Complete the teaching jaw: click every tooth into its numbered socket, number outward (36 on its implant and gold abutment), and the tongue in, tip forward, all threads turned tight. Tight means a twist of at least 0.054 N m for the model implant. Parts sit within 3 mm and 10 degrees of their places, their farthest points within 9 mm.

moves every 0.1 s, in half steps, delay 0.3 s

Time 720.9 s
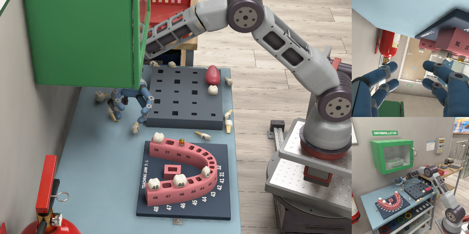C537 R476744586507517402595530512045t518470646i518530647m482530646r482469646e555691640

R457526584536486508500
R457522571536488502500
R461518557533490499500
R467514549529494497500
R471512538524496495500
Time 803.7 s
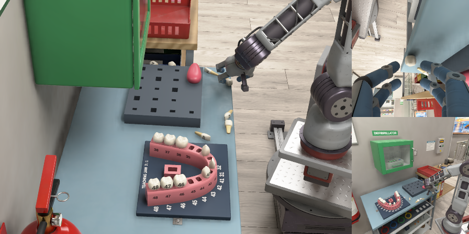C537 R553763662485574565403500477036t518474647i518526647m482526646r482474647e634656633

R499512508t500505500i500495500m500490500r500506500
Rt500505500i500495500m500496500r500506500
R500500500t500501500i500499500m500496500
Rt500503499i500495498m500498499r500504498
hold
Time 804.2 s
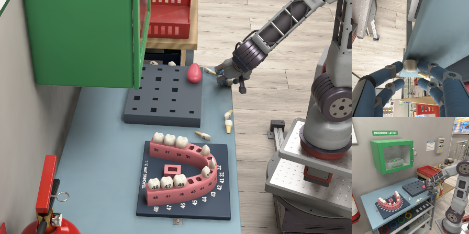C537 R552768666485574565403500477023t518481647i518520647m482518646r482482647e631656632

Rt500504499i500494498m500497499r500503499
R500496500i500495499
R496478498
R491454496496500500500
R477432488488502502500
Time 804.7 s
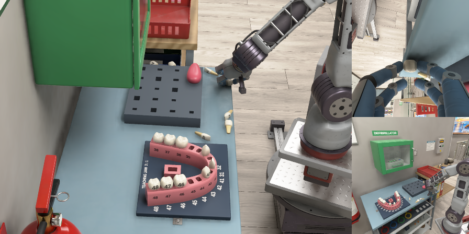C537 R552768666485574565403500477021t518481647i518518646m482515645r482487645e631656632

R461418479484506502500
R443420470477510499500
R429432462470512498500
R414458456463514500500
R406480450460516498500
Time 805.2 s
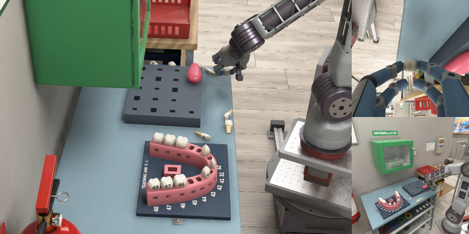C537 R546752662486580558402498480021t518482647i518519647m482513645r482487645e637656633

R402500449460518496500
R404514449460518496500
R411530452463516495500
R424540458467514495500
R444542468477510497500
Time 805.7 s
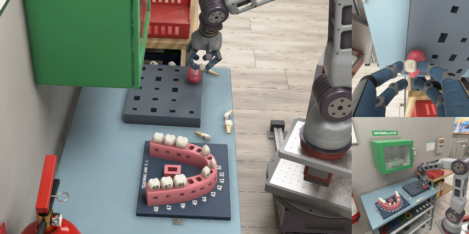C537 R523745648495596529400496496021t518482647i518519647m482513645r482487645e613658632

R465534481485508500500
R484518491
R496506498
R500500500
hold
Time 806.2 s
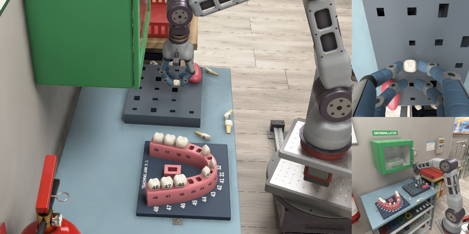C537 R507754638500600507400500507021t518482647i518519647m482513645r482487645e597663633

hold
R499504502499500502500
R498508504500498504500
R500516506500498504500
R501518509501500503500
R500514511
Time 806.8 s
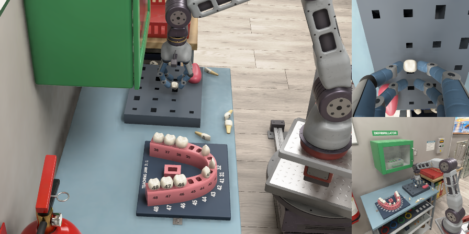C537 R507755639499600506400498507021t518482647i518519647m482513645r482487645e597663633

R502504512
R502498512
R502496512
R502492516
R502490520
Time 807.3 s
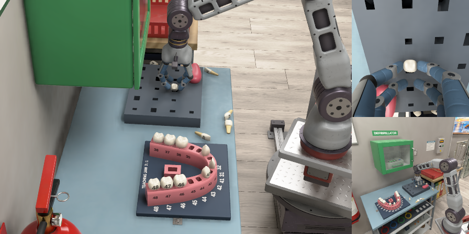C537 R507758641497600507400497507021t518482647i518519647m482513645r482487645e597663634

R502492522
R501494518503500499500
R500496511512500498500
R500496500522500498500
R500496494533502499500
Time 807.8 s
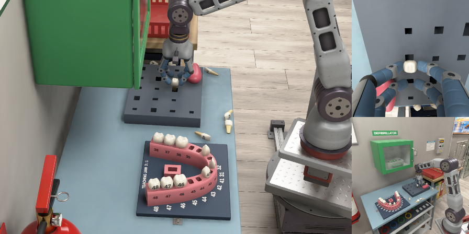C537 R508756646498600507400497507021t518482647i518519647m482513645r482487645e598662635

R501496492542502498500
R499496491547502496500
R500496489550502495500
R498498488550502495500
R498498488549502497500
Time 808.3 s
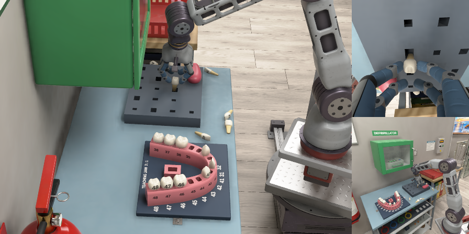C537 R508755646500592538400497507021t518482647i518518647m482513645r482487645e596663629

R498500490546502498500
R499500491543500496500
R499500493534500497500
R500500496524502499500
R501500498513502499500
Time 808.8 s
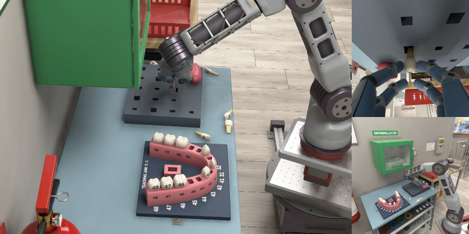C537 R507753645503568574400497507020t518482647i518518647m482513645r482487645e587668620

hold
hold
hold
R500478500
R500454494496496498500
R502444464486484492500
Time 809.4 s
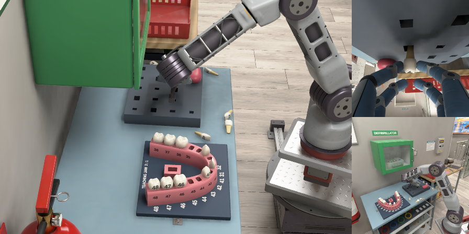C537 R508753644504559581400497507020t518482647i518518647m482513645r482487645e584670617

R502448432476470484500
R503454408471458481500
R504460396467448480500
R506472388466442482500
R505482383469440485500
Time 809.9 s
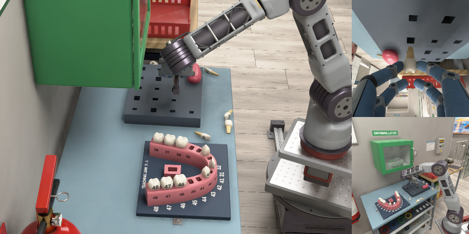C537 R508742634497568573400505492020t518482647i518518647m482513645r482487645e594665618

R504490380472436490500
R505496379474434496500
R508500378478432500500
R508504376481432503500
R508504376484432508500
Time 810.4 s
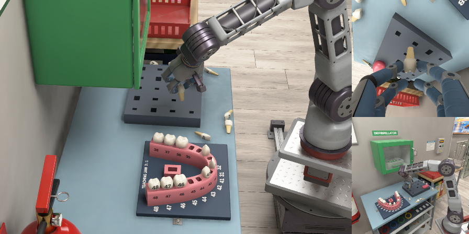C537 R509736602475586544422508438020t518482647i518518647m482513645r482487645e607661618

R509506374486432514500
R512504373490432520500
R514508374494432524500
R515510374497434529500
R515514376497438533500
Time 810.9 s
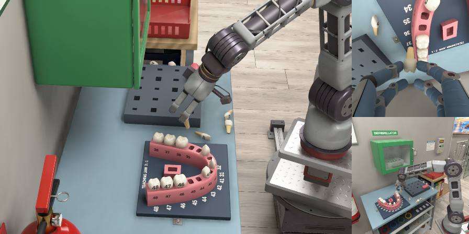C537 R511737568452587508473494404020t518482647i518518647m482513645r482487645e615659618

R515516387499446534500
R513520401501454533500
R511526433502468522500
R508530466500484511500
R502520490
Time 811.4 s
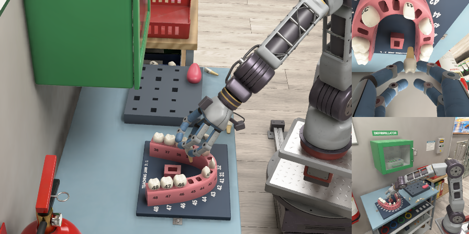C537 R514739535434571475529494405020t518482647i518518647m482513645r482487645e616660613

hold
hold
hold
hold
R503500499507500505500
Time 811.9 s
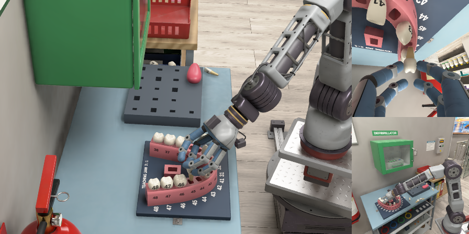C537 R515744528432566468540497408020t518482647i518518647m482513645r482487645e615660611

R503500497511502509500
R503510497510502508500
R503522499
R500528500
R500526500
R500516500
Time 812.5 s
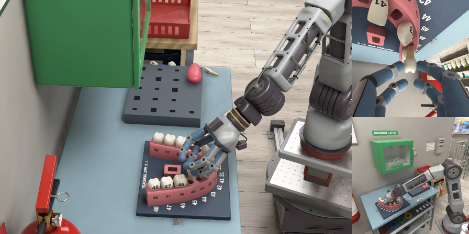C537 R516745528428564472539504408020t518482647i518518647m482513645r482487645e614661609

R500506500
hold
hold
R499504502t500506498i500494498m500498499r500502499
R499510502t500511496i500487496m500491497r500509496
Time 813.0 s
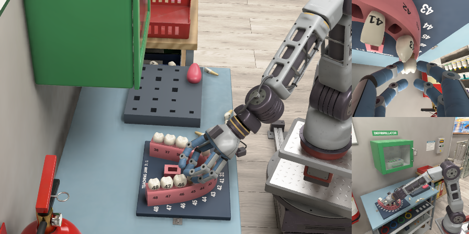C537 R516749528428564472539504408020t518482647i518518647m482513645r482487645e613661608

R500512500t500516493i500478491m500484493r500517492
R500512500t500517493i500476490m500484493r500517492
R500514500t500517493i500475490m500487494r500513494
R500516500
R500518500t500519492i500473488m500485493r500514493
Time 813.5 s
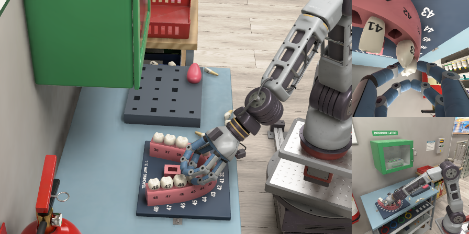C537 R516752528428564472539504408018t518484646i518517646m482507643r482495642e612662607

R500522500t500522489i500468484m500481489r500519489
R500526500t501525487i500464481m500477486r500523486
R500528500t501528485i500460476m500473482r500527482
Rt501531483i500457473m500469479r500530479
Rt501534480i500453468m500466475r500533475
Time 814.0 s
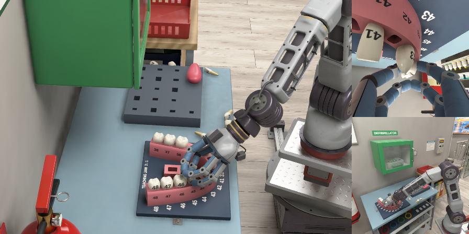C537 R516753528428563472539504408017t517484646i518517646m482506643r482496642e612662606

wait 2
R499512497t501518492i500473488m500481489r500518489
R499502497t500499500i500499500m500499500r500501500
R500496500i500500501m500501500r500499500
R500494500i500501500
Rt500501499m500500499r500500499
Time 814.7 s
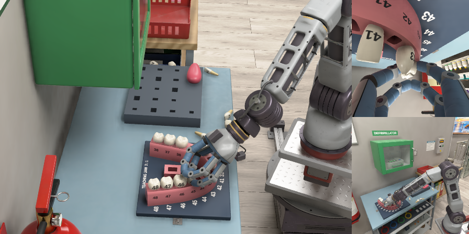C537 R516753528428564472539504408018t517483646i518517646m482506643r482495642e612662606

Rt500500499i500500499
Rt500496499i500504499m500504500r500496500
Rt500493500i500507499m500511502r500487502
Rt501494501i500506500m500513503r500486503
R500490500t501498501i500502501m500511503r500488503
R500468500r500493503
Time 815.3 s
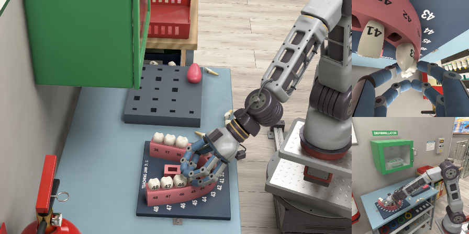C537 R516752528428564472539504408025t517480645i518521646m482510643r482492642e612662607

R500448504494504498500t500499500i500501500m500506501r500493501
R503440519480514490500i500502500r500495501
R505448535463526480500
R509466547447538471500
R512488555439546464500
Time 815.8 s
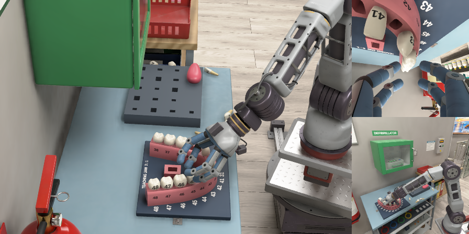C537 R516744529429564472537500407034t518475646i518525646m482524646r482476646e616660612

R514500560436550461500
R517502559439552459500
R517504557440552458500
R520508556440552456500
R521510554443554455500
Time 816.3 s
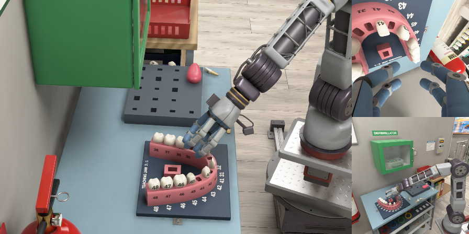C537 R519739542436568464492448415036t518474646i518526646m482525646r482474647e624657624

R522510552446554454500
R525510549446554452500
R526510548447554450500
R526508548448556448500
R527508546450556449500
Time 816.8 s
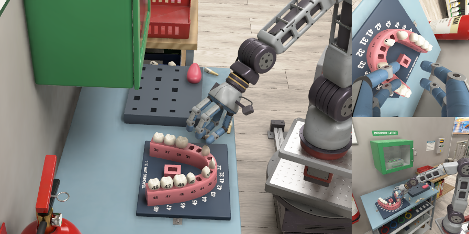C537 R525741557446572456434431468036t518474646i518526646m482526646r482474647e632656631

R527506544452556448500
R528506542455554447500
R529504540456554445500
R528506538457556441500
R525502539460556440500
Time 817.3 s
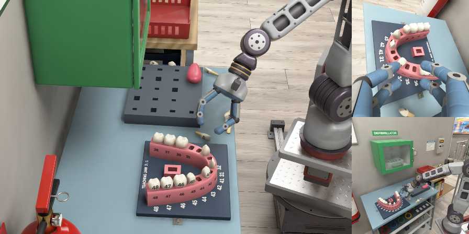C537 R532743569456573447411472535036t518474646i518526646m482526646r482474647e639656635

R525502539462554441500
R525500539464554440500
R524500536465556438500
R521500537466556436500
R517500537469554435500
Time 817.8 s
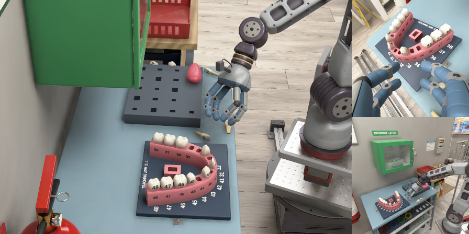C537 R540743579467572439443537574036t518474646i518526646m482526646r482474647e644657635

R515500537471552434500
R514502538472552432500
R512506540475554431500
R510512539475552431500
R509518541477552430500
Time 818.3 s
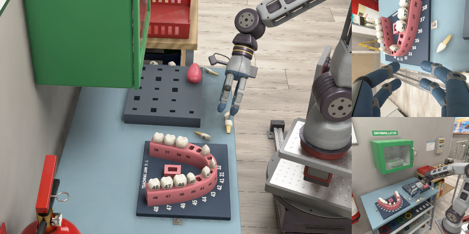C537 R545743589478570432517571568036t518474646i518526646m482526646r482474647e643657633

R508526544478550428500
R505536545481550427500
R504542543482548428500
R503546540485544431500
R501546535490536442500
